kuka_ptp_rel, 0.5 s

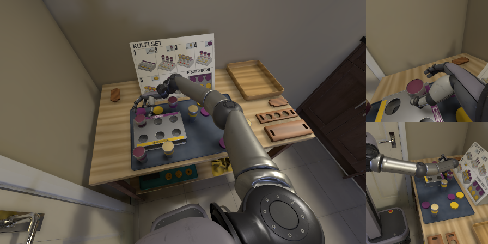R joints 75 23 92 44 -31 -69 -23, 564 10 913, -61 59 -54, 71 70 -3, 61, tips 13 0 104, 21 75 105, 6 73 105, -8 34 50. Torso joints 763. Base. Head -19 55. Camera 119 -26 1425, 54 -19 -82, -33 -94 0

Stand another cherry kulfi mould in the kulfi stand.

PTP_REL {A1 7.32, A2 8.03, A3 -4.99, A4 21.45, A5 -13.70, A6 14.48, A7 7.21}
GRIP(69.5)
SET_thumb({thumb_x -0.1, thumb_y 1.2, thumb_z 0.3})
SET_middle({middle_x -0.5, middle_y 1.0, middle_z 0.0})
SET_ring({ring_x 0.1, ring_y -0.1, ring_z 3.5})
